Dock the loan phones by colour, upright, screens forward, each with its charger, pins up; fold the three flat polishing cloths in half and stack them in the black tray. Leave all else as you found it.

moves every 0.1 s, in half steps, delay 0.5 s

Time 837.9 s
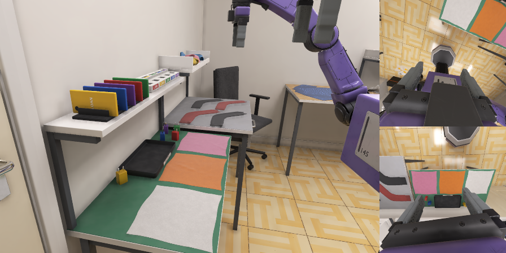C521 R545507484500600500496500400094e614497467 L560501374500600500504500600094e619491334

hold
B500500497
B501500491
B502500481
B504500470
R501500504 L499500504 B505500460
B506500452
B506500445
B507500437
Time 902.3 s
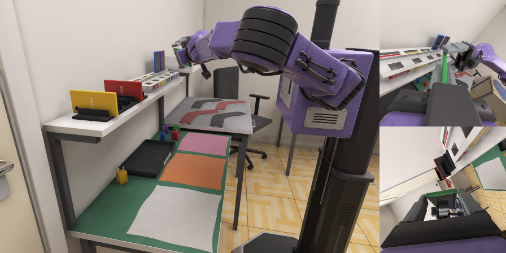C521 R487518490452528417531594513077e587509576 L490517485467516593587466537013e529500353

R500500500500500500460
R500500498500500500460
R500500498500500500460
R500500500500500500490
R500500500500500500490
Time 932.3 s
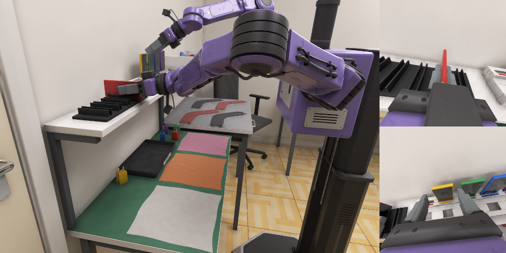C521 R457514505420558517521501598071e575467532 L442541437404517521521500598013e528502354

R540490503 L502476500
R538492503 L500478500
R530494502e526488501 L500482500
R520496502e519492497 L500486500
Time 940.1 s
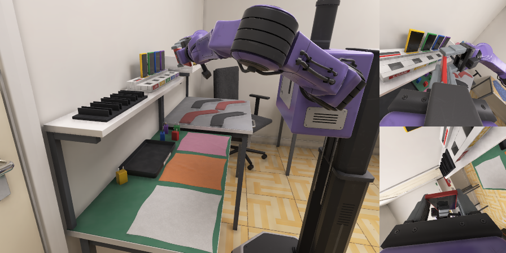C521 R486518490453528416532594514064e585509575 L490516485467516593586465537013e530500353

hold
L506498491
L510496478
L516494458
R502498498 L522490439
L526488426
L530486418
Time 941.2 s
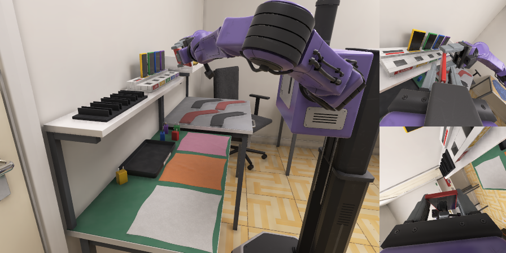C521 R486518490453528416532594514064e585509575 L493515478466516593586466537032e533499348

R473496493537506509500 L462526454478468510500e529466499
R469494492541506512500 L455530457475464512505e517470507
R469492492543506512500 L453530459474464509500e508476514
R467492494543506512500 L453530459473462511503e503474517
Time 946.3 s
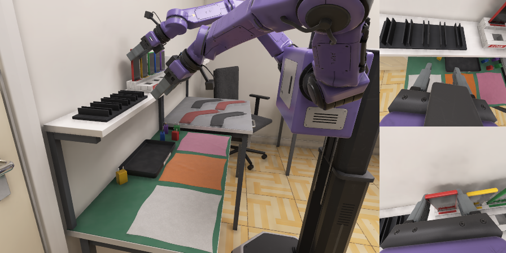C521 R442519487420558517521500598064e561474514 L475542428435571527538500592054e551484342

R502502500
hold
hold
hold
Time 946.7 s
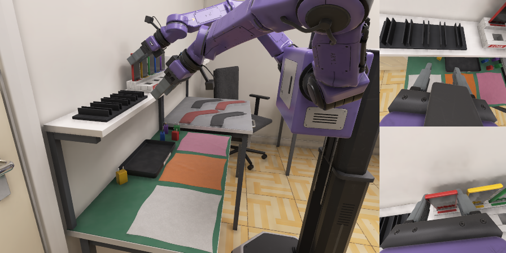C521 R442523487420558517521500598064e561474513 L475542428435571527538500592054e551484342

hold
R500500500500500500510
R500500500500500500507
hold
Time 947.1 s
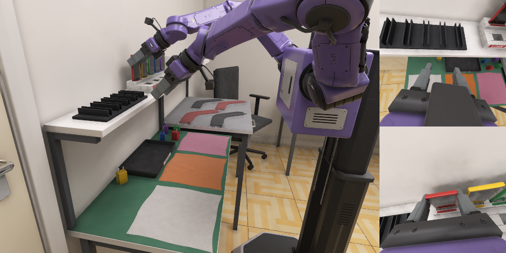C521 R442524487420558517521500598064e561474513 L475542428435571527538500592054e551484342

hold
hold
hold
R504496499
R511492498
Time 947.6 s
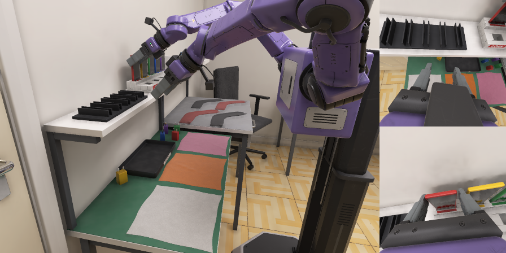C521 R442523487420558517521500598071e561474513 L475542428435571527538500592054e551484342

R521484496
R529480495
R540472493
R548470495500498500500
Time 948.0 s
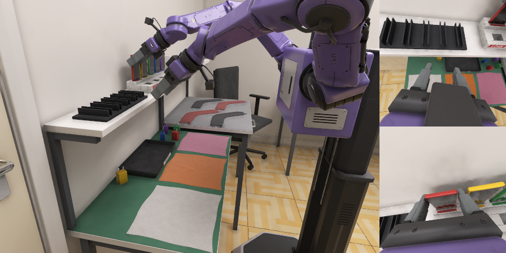C521 R442524487420558517521500598071e561474513 L475542428435571527538500592054e551484342

R559472501500494498500
R567478511500490498495
R577486523501486496500
R585494532501482496494
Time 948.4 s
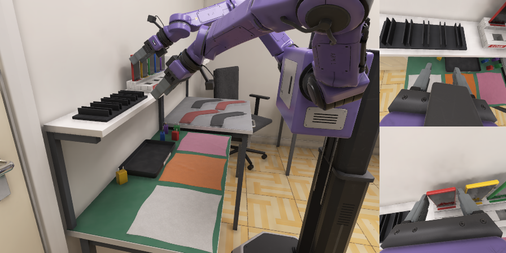C521 R446521486420558517521500598071e563472513 L475542428435571527538500592054e551484342

R592500540501478494500e581474578
R597506545503476494496e582488597
R599508547503474494500e576510616
R597510547503474494497e569534631
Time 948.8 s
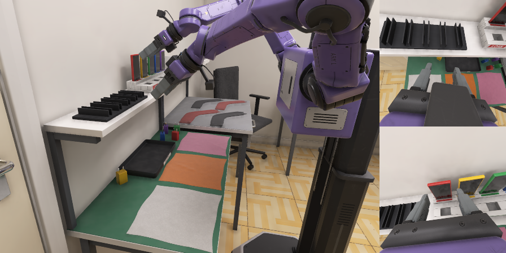C521 R456517486420558514517500599066e570466517 L475542428435571527538500592054e551484342

R586508543501476494500e560546625
R575508536501480494500e551552607
R556506527501484496500e538546580
R539504518e526538556
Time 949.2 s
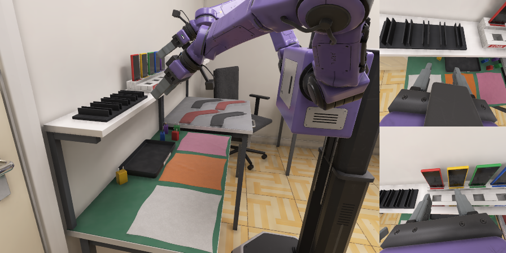C521 R471517493420560505505498600058e583462529 L475542428435571527538500592054e551484342

R521502508500494498500e512522533
hold
hold
hold
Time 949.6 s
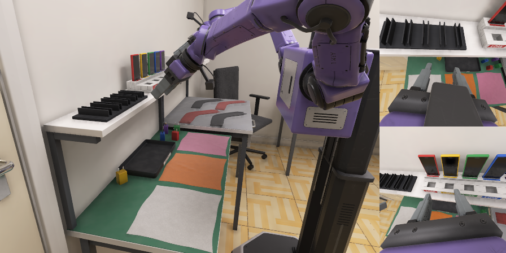C521 R485518500421562495492498600055e594468549 L475542428435571527538500592054e551484342

hold
hold
R500504500 L500502500
R500516500e500516500 L500514500e500516500
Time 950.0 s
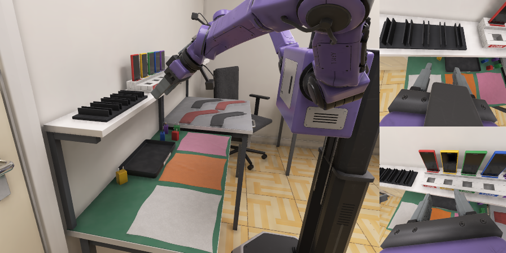C521 R489518501422562492488497599055e597473557 L475542428435571527538500592054e551484342

R500534500e500534500 L500532500e500534500
R500552500e500550500 L500552500e500550500
R500564500e500556500 L500566500e498556502
R500566500e500556500 L500566500e498556502
R500562500e500556500 L500562500e498556502
R500554500e500556500 L500554500e500556500
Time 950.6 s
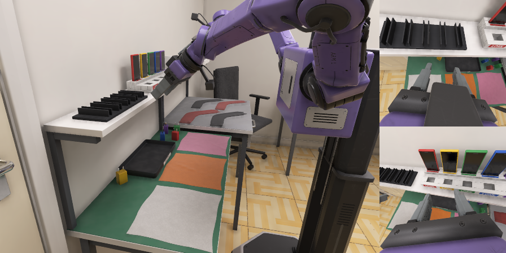C521 R489519501422562492488498599055e597473557 L475542428435571527538500592054e551484342

R500552500e500556500 L500552500e500556500
R500548500e502556500 L500550500e500556498
R500540500e504552501 L500540500e504552499
hold
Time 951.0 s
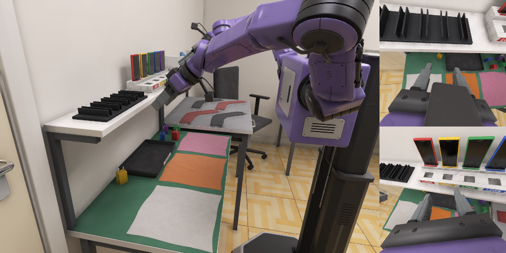C521 R489529501422563492488497599055e597482557 L475552428435571527538500592054e550493342

hold
R502502500
hold
hold
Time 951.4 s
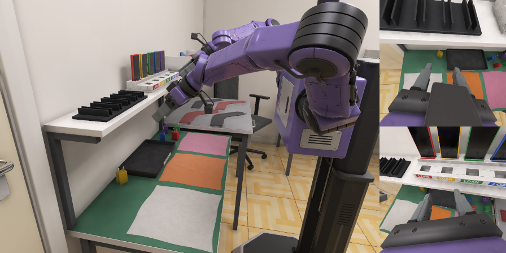C521 R489538501422562492488497599055e597491557 L475561428435571527538500592054e550502342

hold
hold
R503508505500496500500 L498508498500502500500
R506520511500492500500e501526527 L497518495500504500500
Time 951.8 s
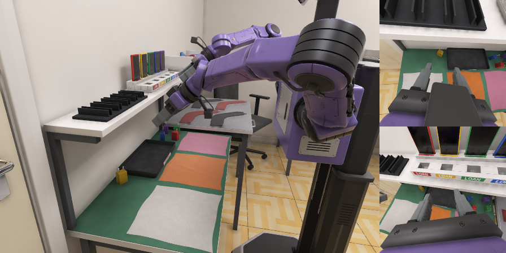C521 R489541501422562492488497599055e597495557 L475564428435571527538500592054e551506342

R510538524502486498500e500556553 L491534492500508500500
R513556537503480496500e503582572 L488550488500512500500
R517576550503472494500e514596578 L483566485500516500500
R521588559503466494500 L481576480500518500500
R525596562503464494500 L480582478500520500500
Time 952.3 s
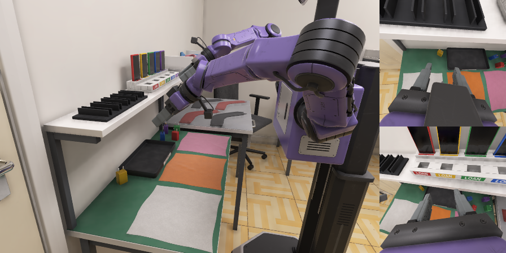C521 R489541501422562492487497599055e597495557 L475564428435571527538500592054e551506342

R527598562503462493500 L480584478500520500500
R527598562503462493500 L480586478500520500500
R527600564503462493500 L480586478500520500500
R526600566503462493500 L477584479500520500500
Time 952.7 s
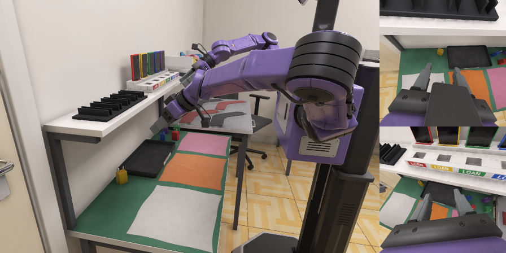C521 R491549506425564485477496597055e598506567 L473571426437571531544500590054e549511339

R528600566503462493500 L477578483500518500500
R529598564503462493500 L473568493500516500500
R529598564503462494500 L467560502500512500500
R528598566503462494500 L461548515500508500500
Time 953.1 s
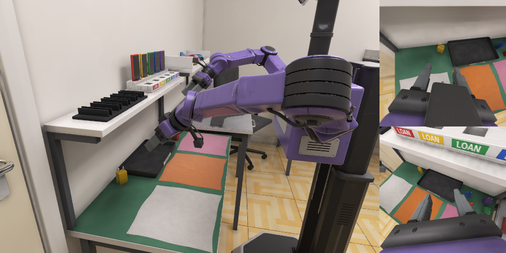C521 R495565517432567470457496590055e604523577 L469585423441571538554500584054e547519336

R528600566503462494500 L457538524500506500500
R524596566505462495500 L454532530502506500500
R515590560505466495500 L453528534
R496576552505470495500 L451528534502504500500
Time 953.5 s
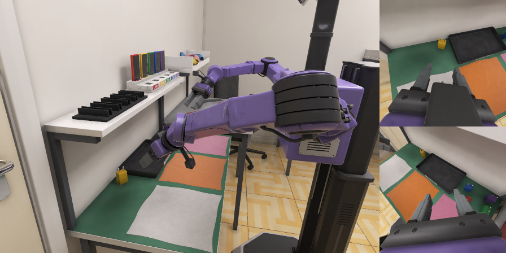C521 R500582528443570458438497579055e609536581 L465598420445571544563500578054e543524336

R478564543503476494500 L453528534500504500500e457510555
R455550534503482496500 L451528534
R438540525502488498500 L451528534500504502500
R427532519502490500500 L451528534
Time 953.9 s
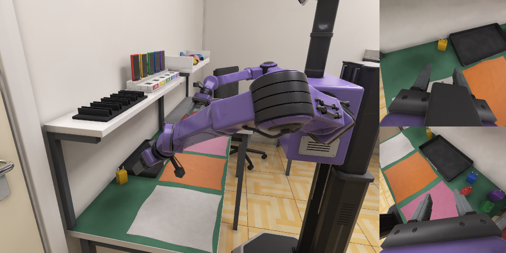C521 R504598539455573448423498563055e610541582 L458606423447571547566500575054e536524343

R424528516502492500500 L451526532500504500500
R428524515500494500500 L456524530500504500500
R437522512500496500500 L463522526
R451516509 L472516519
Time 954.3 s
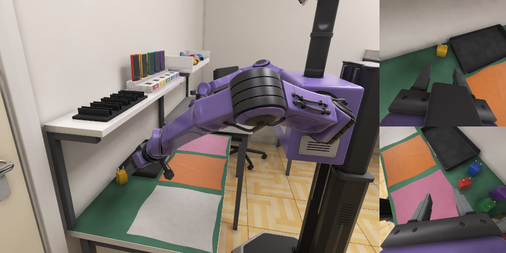C521 R502610547466575443414500551055e599538580 L451611429449571548568500573054e528526353

R466512506502498500500 L481510515
R481506503
R492502500 L495502503
hold
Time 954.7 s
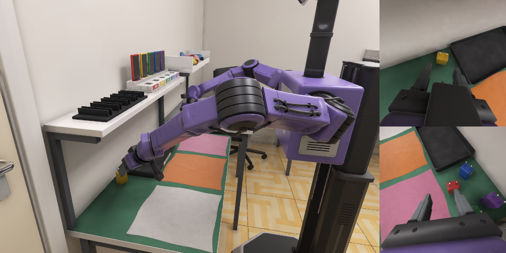C521 R490615550470575441411500546055e583539576 L442615434450571549570500572054e523532359

hold
hold
R498502498 L498502502
R497506495500500500497 L495506503500502500497
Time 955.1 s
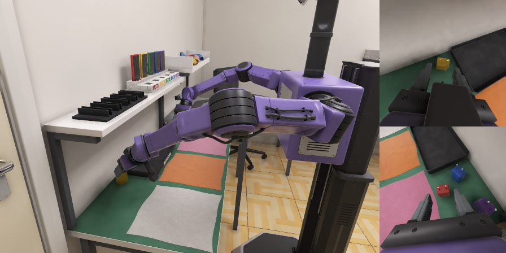C521 R483617551471575441410500544055e575542572 L438618437450571550570500571054e521537362

R496512489 L490512508
R493520484500500500497 L488518512500500500497
R492526480 L485524517
R490530478 L480526521
R490528478 L480526521
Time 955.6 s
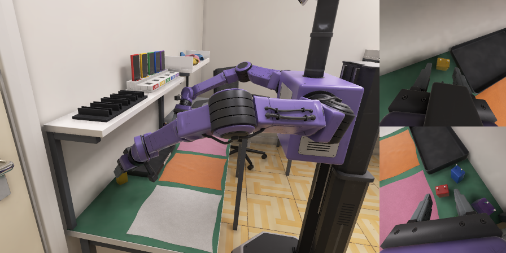C521 R483618551471576441410500544055e575542572 L438618437450571550570500571054e521537362

R492526478 L483524517
R493520482500498500497 L485518514502500500497
R496514487 L490512508
L495506505
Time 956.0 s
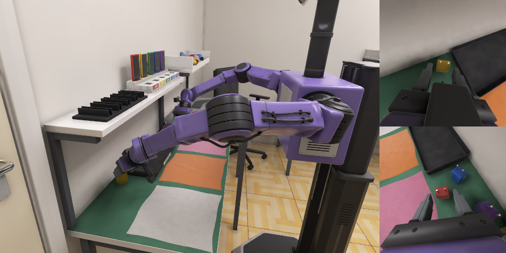C521 R482620549471576441410500544051e573543571 L436621439450571550571500571050e519540364

R499502496500500500500
hold
hold
hold
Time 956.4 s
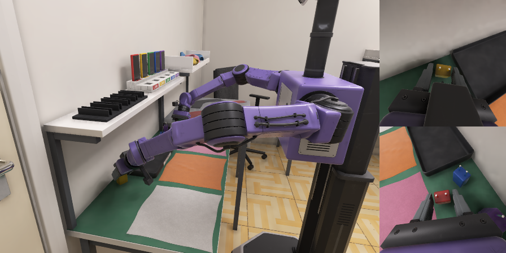C521 R480625545471576441410500544048e571545569 L433625442450571550571500571047e518545368

R500500500500500500460 L500500500500500500460
R500500500500500500460 L500500500500500500460
R500500500500500500460 L500500500500500500460
L500500500500500500490
L500500500500500500490
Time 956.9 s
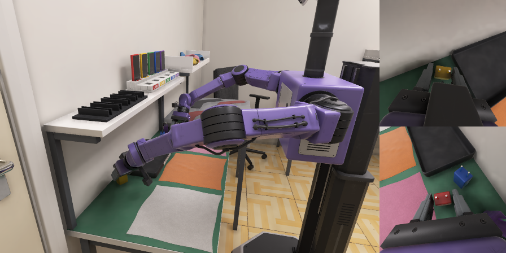C521 R480626544471576441410500544048e570546569 L433626443450571550571499571047e517547369

L500500500500500500490
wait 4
R502496500 L500496500
R502490500 L500490498
R504482499 L502482498
R509474498 L504474499
R517470495500502500500 L508464500
R526468493500504500500 L513458498500498500500
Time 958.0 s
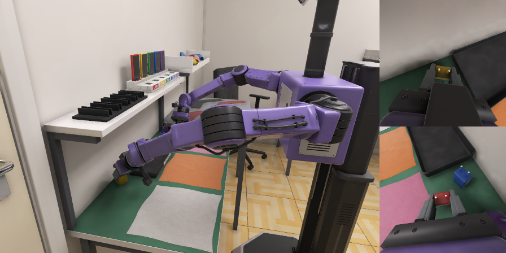C521 R480626544471576441410500544035e570546569 L433626443450571550571500571035e517547369

R536470491500506500500 L525454497500494500500e511432496
R543472488500508500500 L540454493498490500500e517402509
R543476488498508500500 L551458489498486500500e519386528
R539482487498506500500 L558466484498484500500e524406513
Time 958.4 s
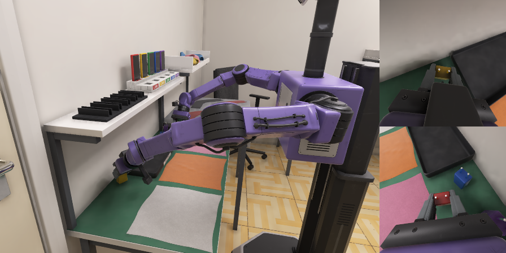C521 R480624544471576441410500544035e571544570 L433623443450570550570499571035e518545368

R534486490500506500500 L558474482500484498500e524446478
R537484489500506500500 L566474482500480498500e528484436
R543480486500508500500 L579464480502476500500e532500418
R550478485500508500500 L594454479500472502500
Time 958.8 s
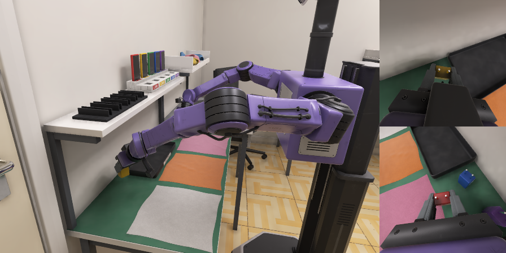C521 R485619543469576442412500547035e578540573 L436616442448570549569500573035e519535368

R549476487500510500500 L604448477500470502500
R543472488500514500500 L603446481500470502500
R532470492500516500500 L596446488500470500500
R522466494498520500500 L581440501500474500500
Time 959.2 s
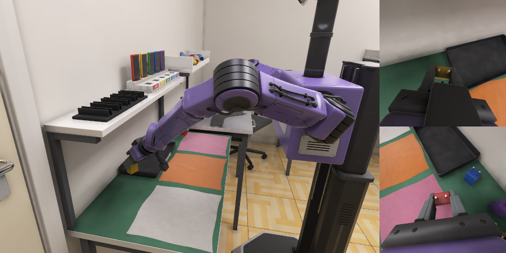C521 R492616541467576443414500550035e585538577 L446611440445571543561500579035e523523366

R513464498498522500500 L566432518500478500500
R510462502498524500500 L548424537498484500500
R507460503500526500500 L532416555498488500500
R506460503500526500500 L522410565498492500500
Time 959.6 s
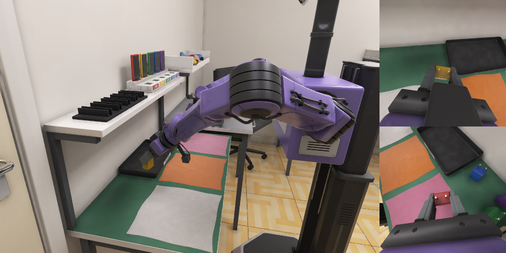C521 R500612539463576446417499555035e596537580 L462603436438571534548500588035e530522353

R506460503500526500500 L517406570500494500500e509444559
R506462503500524500500 L515404572500494500500e511448559
R506462503500524500500 L515406574500494498500e513452561
R506466503500520500500 L512404576500494500500e514452564
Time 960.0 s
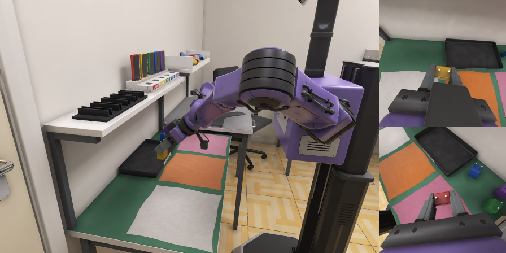C521 R503606539457575450424500565035e604537581 L474592438433570525535500594035e533515353

R504472503500518500500 L512404576500494500500e516456564
R502482502500512500500 L515404574500494500500e517460562
R502488500500508500500 L515406574502494500500e519464563
L515406574e520468565
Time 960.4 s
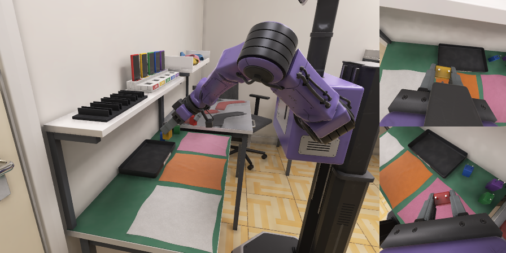C521 R504600539450575457435500576035e611539582 L477577449432570522531500595035e535505362

L513406574502494500500e520472567
L510408575e517478570
L502414576500494500500e513486574
L490424577e507496581
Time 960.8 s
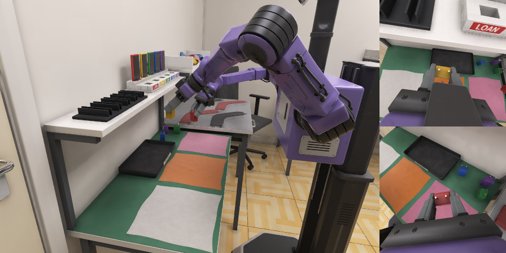C521 R504595540446575463444500583035e615542582 L479561461432571519527500596035e537498373

L475434581e500508587
L459448586e492520594
L445460589e485534601
L439472584502500502500e485544603
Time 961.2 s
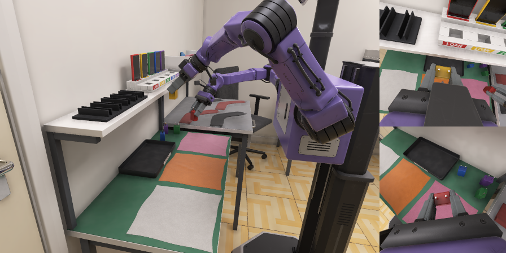C521 R504594540445575464445500583035e615543582 L481546474431571517524500597035e540493384

L439482574e484552595
R500500500 L444492559e485554579
L452500540e487546561
L459508525e490538543
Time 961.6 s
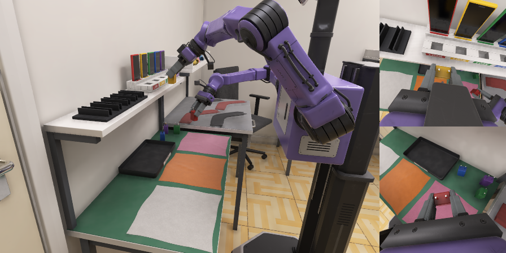C521 R504594540445575464445500583035e615543582 L478534487432571515522500598035e541493398

L467514514e491528529
L472516507e490522519
L477518504
L481514503
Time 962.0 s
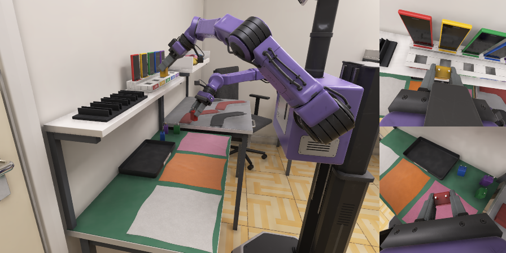C521 R504594540445575464445500583035e615543582 L469530500432571515522500598035e538501415

L486510501
L492506500
L496502501
hold
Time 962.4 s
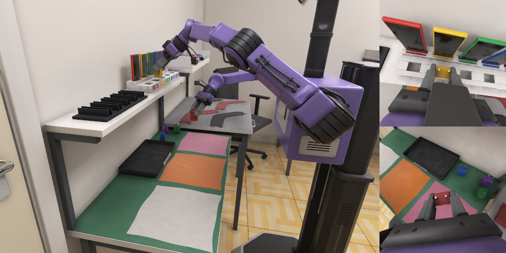C521 R504594540445575464445500583035e615543582 L462532504431571516522500598035e537507421

hold
hold
L500500498
L500502498
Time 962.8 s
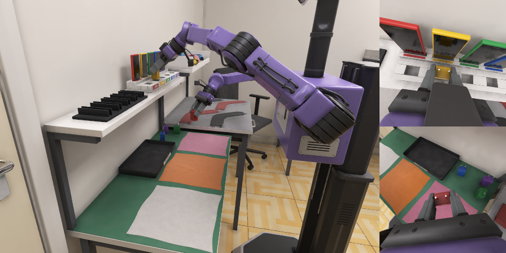C521 R504594540445575464445500583035e615543582 L460534504431571516522500598035e536509422

L500504498
L502506498
L502508498
L502510500
L502514500
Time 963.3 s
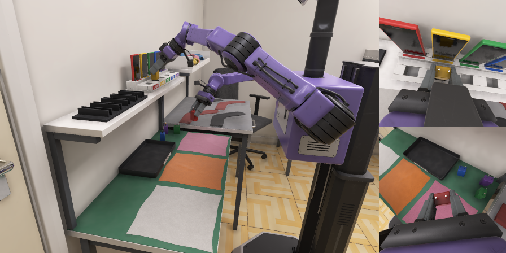C521 R504594540445575464445500583035e615543582 L459535504431571516522500598035e536509422

L500518500
L500518500
L500518498
L500514498
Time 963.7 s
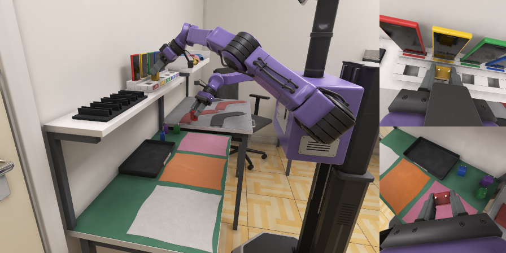C521 R504594540445575464445500583035e615543582 L460536504431570516522500598035e536509422

L500510498
L500506500
hold
hold
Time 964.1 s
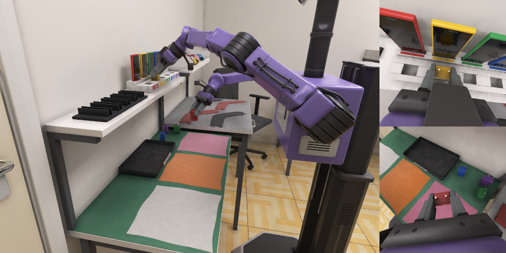C521 R504594540445575464445500583035e615543582 L460539504431570516522500598035e535509421

hold
L500500498500500500513
hold
hold
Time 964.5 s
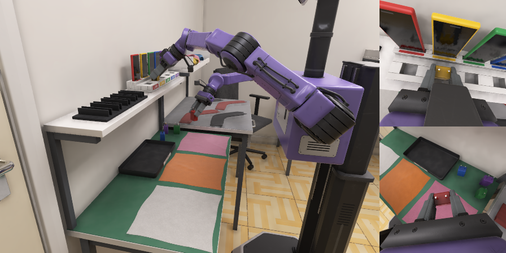C521 R504594540445575464445500583035e615543582 L460540504431570516522500598035e535509421

hold
hold
hold
L506494499
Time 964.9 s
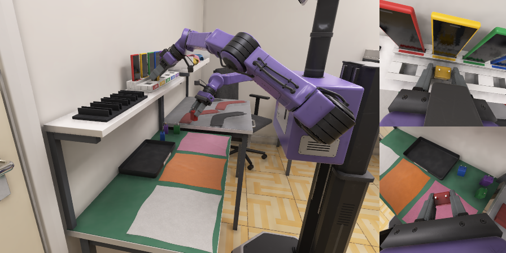C521 R504594540445575464445500583035e615543582 L460540504431571516522500598048e535509421

L511488498
L521478496
L530470491
L540464481498500500500e508470471
L545462468498502500500
L546466450496504497500
R498498498 L546472429496508497500
